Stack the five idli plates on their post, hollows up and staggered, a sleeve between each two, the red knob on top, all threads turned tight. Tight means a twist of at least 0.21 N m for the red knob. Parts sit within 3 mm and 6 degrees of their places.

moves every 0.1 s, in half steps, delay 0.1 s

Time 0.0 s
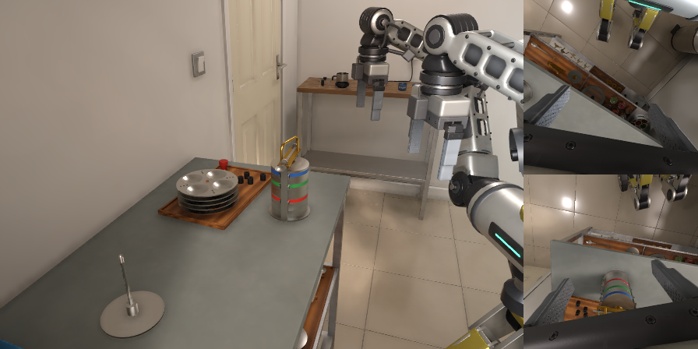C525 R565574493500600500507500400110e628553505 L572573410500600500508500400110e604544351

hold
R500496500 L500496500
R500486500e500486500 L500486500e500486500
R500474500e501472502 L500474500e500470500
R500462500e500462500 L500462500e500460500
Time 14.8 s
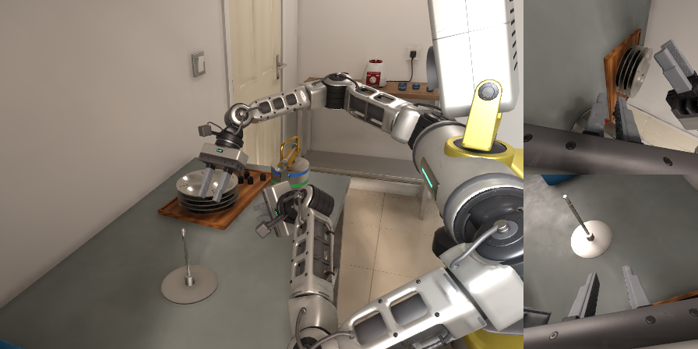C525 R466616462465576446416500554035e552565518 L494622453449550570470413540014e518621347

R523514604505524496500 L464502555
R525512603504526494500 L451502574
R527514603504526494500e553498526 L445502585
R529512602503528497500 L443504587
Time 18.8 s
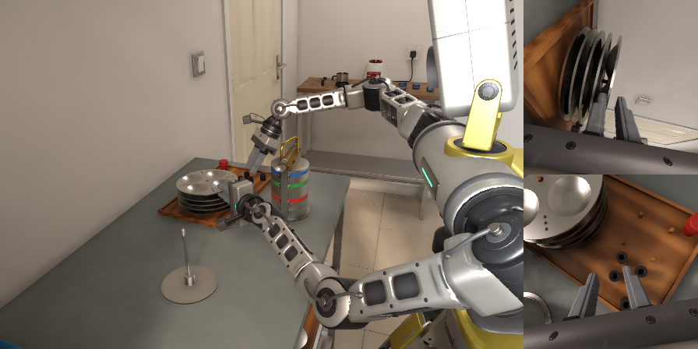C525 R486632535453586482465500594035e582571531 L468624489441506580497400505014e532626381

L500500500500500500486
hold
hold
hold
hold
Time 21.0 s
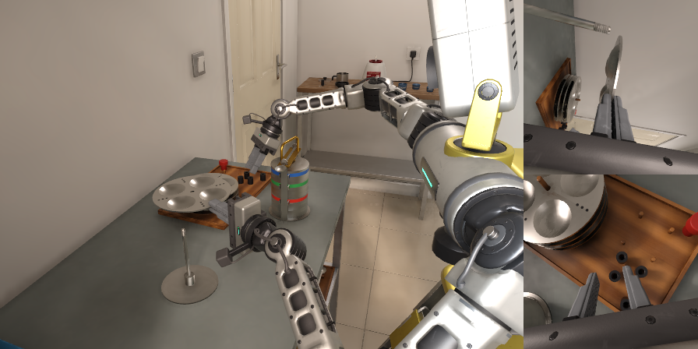C525 R486632535453586482465500594035e582571531 L471604429431498572501400499002e532631326

L507490403500492500500
L503494406500490500500
L502500421499490498500
L501504442499490498500
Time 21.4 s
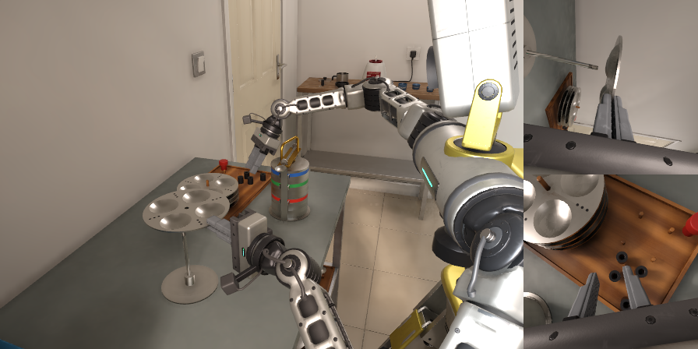C525 R486632535453586482465500594035e582571531 L472603409426500567500400500002e539627309

L500504468
hold
hold
hold
R497518503 L497514497
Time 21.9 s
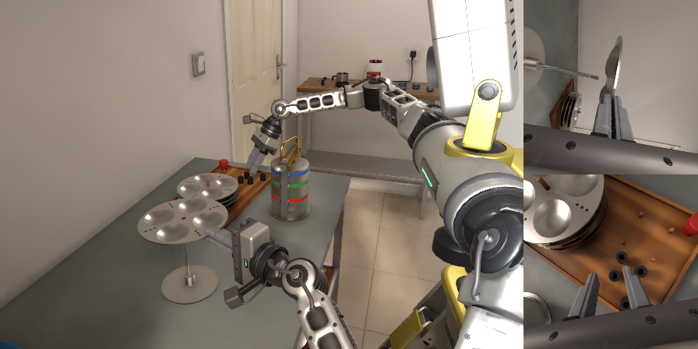C525 R486632535453586482465500594035e582571531 L472604405424500565500400500002e541627307

R495536504 L496530493
R497542503 L496528495
R498536501 L499518498
R500522500502500499500 L499512503
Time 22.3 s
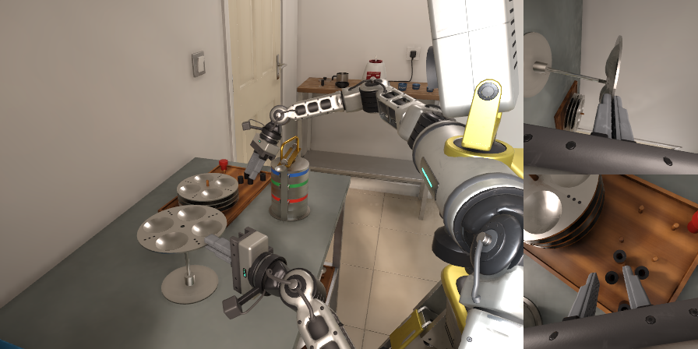C525 R486639536453586482465500594035e579573531 L472609404424500565500400500002e545629306

R500508500502502499466 L497510503
L498510501
R500498500500500500500 L501508497
L502504499501498502500
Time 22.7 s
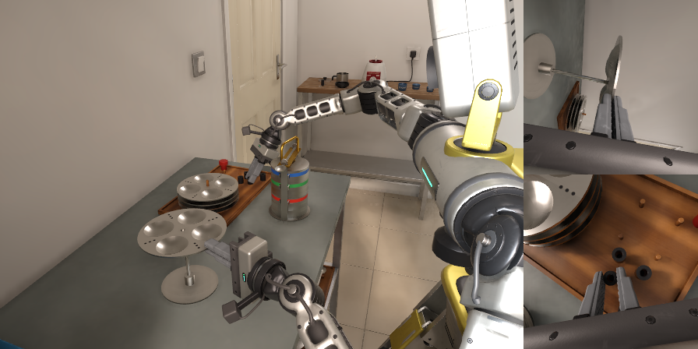C525 R486641536453587483466500594018e579573531 L471611404424500565500400500002e546630307

L500500500
hold
hold
R500482500 L500520500496500495500
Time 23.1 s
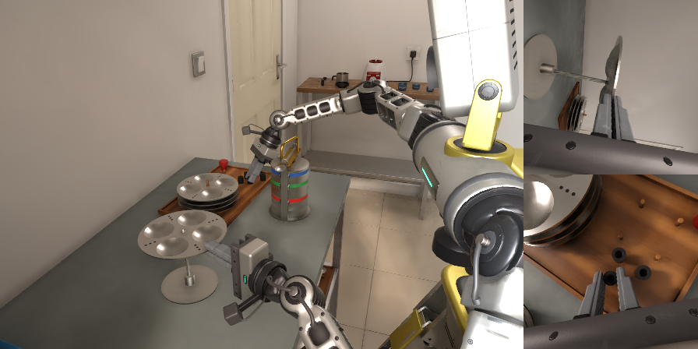C525 R486641536453587483466500594018e579573531 L471611404424500565500400500002e546630307

R499460498 L500544500492500490500
R494438483500498500500 L498562501490500489500
R488428466500494500500 L498572501489500487500
R478434442500490500500 L498570501488500485500
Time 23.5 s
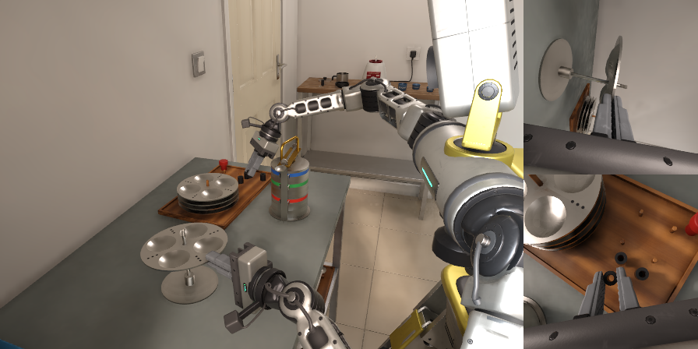C525 R485631534453586483465500594018e581570531 L471622405424509565493400506002e547630307

R468446420500488500500 L498560501490500489500
R464454409500486500500e462470488 L500542500494500494500
R465458406498482501500 L502524499
R465462406498480501500 L500510500
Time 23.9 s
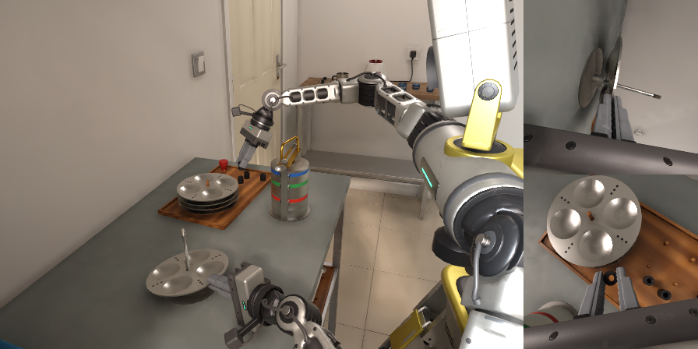C525 R478619516455587478455499590018e574565528 L471634405425519564486402513002e547631307

R465464404498480501500 L500504500500500500540
R466466402498478501500 L500502500500500500540
R466468402500476500500 L501500497500500500536
R468472401501474502500e444476466 L511498490
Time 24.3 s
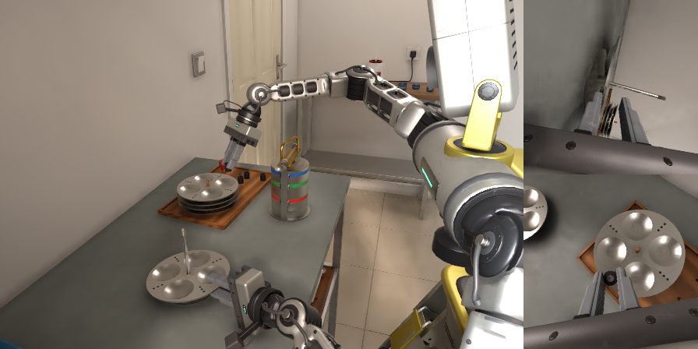C525 R469610491460586469439500580018e562560523 L471635404425519564486402513046e548631307

R469474398499472503500e445476462 L523498486499500498468
R471478398498470501500 L535494505496504495500
R473484397498468501500 L545490533490508491500
R475488397499468503500 L538488567487510487500
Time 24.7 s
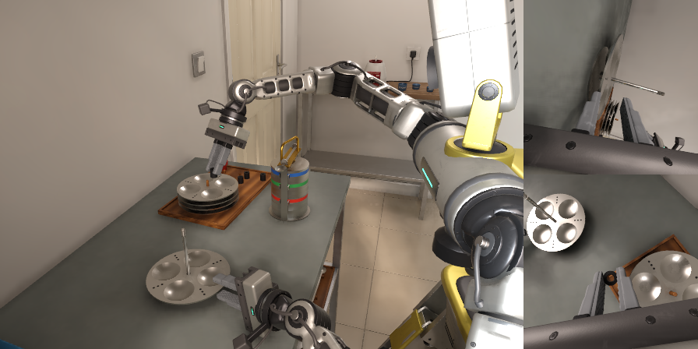C525 R464606471466586462425500566018e549557514 L477634405427522565483403515014e547629305

R479490395500468500500 L526486595487512487500
R482496394500470500500 L513486605490512489500
R487500395500470500500 L500488606493508492500
R489502396500472500500e452498434 L492490604494506494500
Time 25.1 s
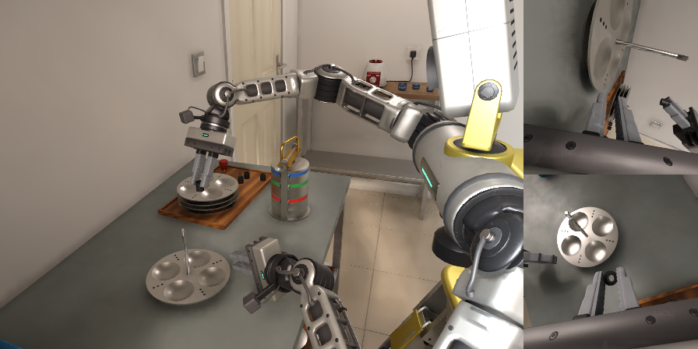C525 R459604448477586454411500546018e537557501 L482631425435534568477406525014e533631323

R492504397502476499500 L485492605
R495504411502482499500 L478492603497504497500
R497504431502488499500 L476492601
R500502462501494502500 L475492604497504497500
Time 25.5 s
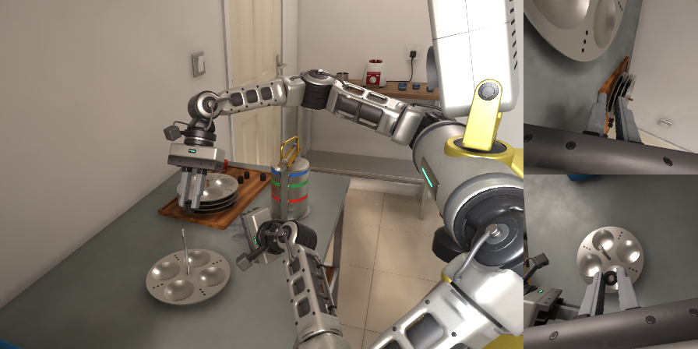C525 R458605427485587452405500530018e529557487 L478629449438538569475408529014e525628346

L475494604497504497500
L478492601494506496500
L483492597491510493500
L490490582490510491500
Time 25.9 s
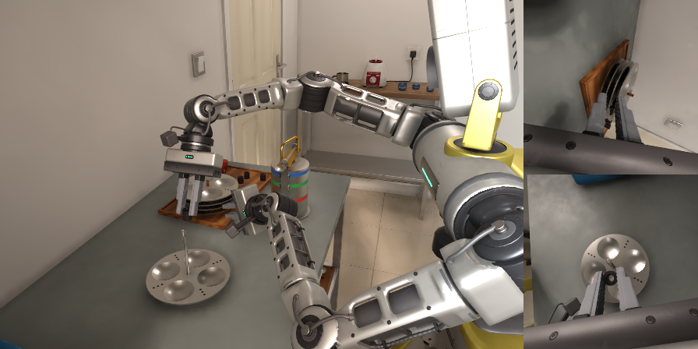C525 R458605424485587452404499528018e528557487 L473627472443543570473410534014e520619368

L496490563490508491500
L499494534
L499498509499502498500
hold
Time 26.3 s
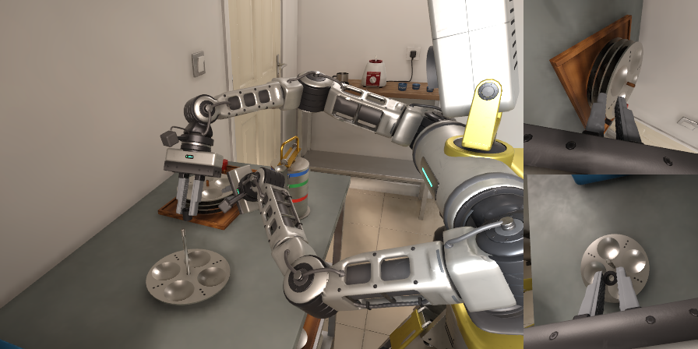C525 R458605424485587452404499529018e528557487 L472626483448550569470413540014e519612377

hold
R496502489 L493510509
R493502475 L485520518
R491504469 L484518520
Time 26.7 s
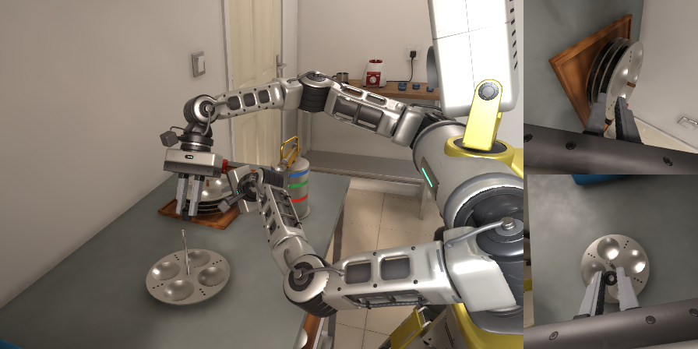C525 R458605422485587452404500528018e527558484 L471627484449550570470413540014e520611379

R493504473 L486512515
R494508483 L492508513
R498512494 L493506511
R500514500 L496502508
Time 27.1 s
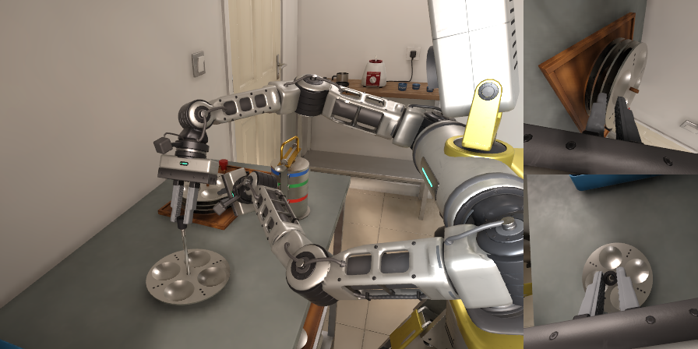C525 R456607417485587452404500529018e526559481 L468630488449550570470413540014e521610382

R501514502499500498500 L499500503501500502500
L498498501509500507500
L497496499519500512500
L498494501523500517500
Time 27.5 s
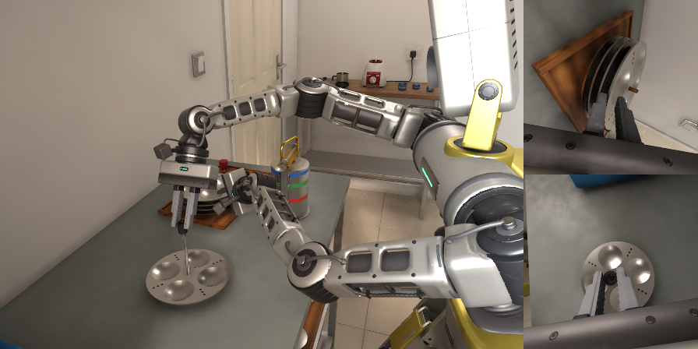C525 R456609417486587452404500528018e526560481 L468630489447545572474410536014e522613381

L499492503525500519500
R500500500 L499494503527500518500
L498494501525500519500
L499494503523500517500
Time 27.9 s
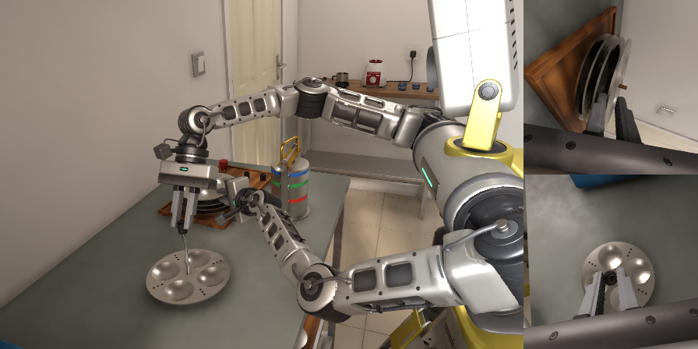C525 R456609417486587452404500528018e526560481 L467628489442522579487402518014e528622379

L497498503520500516500
L499500503512500511500
L500500500
hold
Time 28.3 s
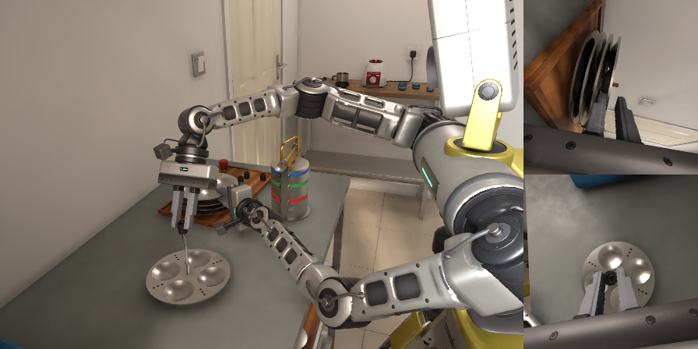C525 R456609417486587452404500528018e526560481 L467628489441507581496400506014e534626382

hold
L500500500500498500486
hold
hold
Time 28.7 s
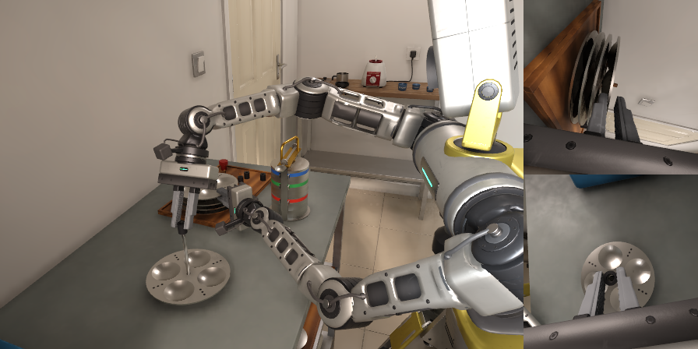C525 R456609417486587452404500528018e526560481 L467628489441507580496400506003e535627382

hold
hold
hold
R500524500 L500500500502500499500
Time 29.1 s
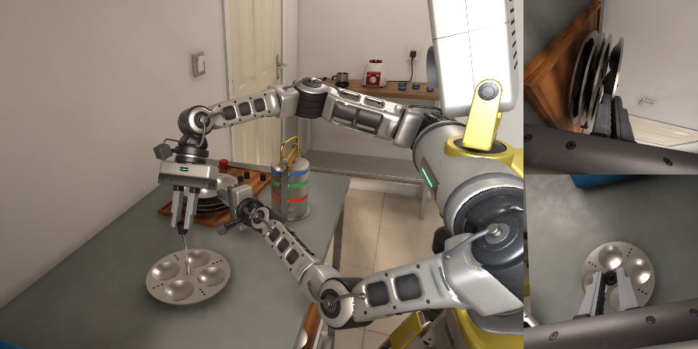C525 R456610417486587452404500529018e526560481 L467628489441507580496400506003e535627382

R500548500
R500568500
R500576500
R500578500
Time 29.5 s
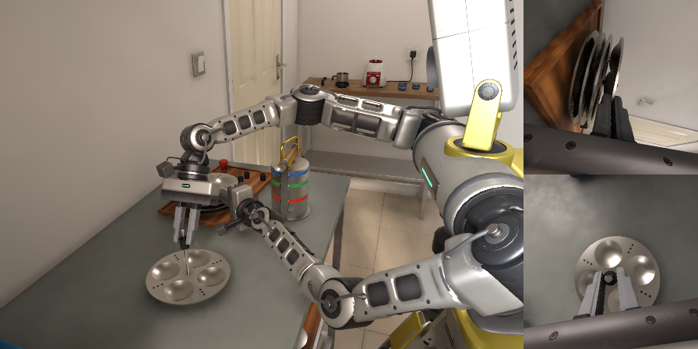C525 R456623417486587452404500528018e525567482 L467628489441507580496400506003e535627382

R500572500 L500498500
R500554500
R500532500
R500514500
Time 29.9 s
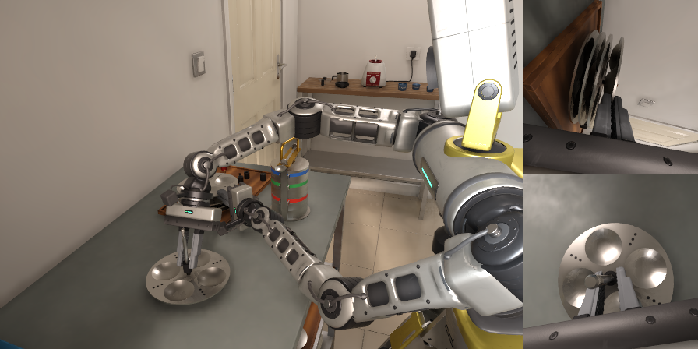C525 R456635417486587452404500528018e524573482 L467628489441507580496400506003e535627382

R500504500500500500516
hold
R500500500
hold
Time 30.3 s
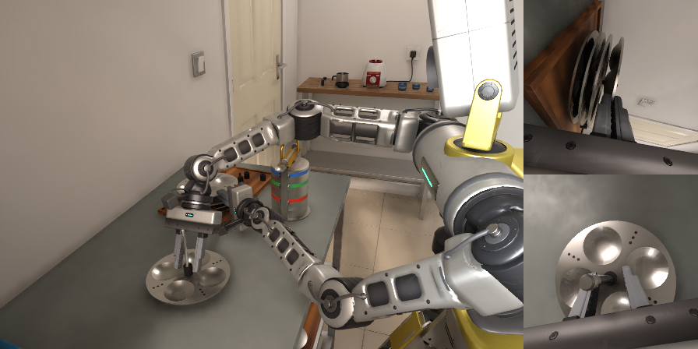C525 R456636417486587452404500528034e524574481 L467628489441507580496400506003e535627382

R501498502
R504490511
R507480525
R509472533e511474526
R509468539e517472532
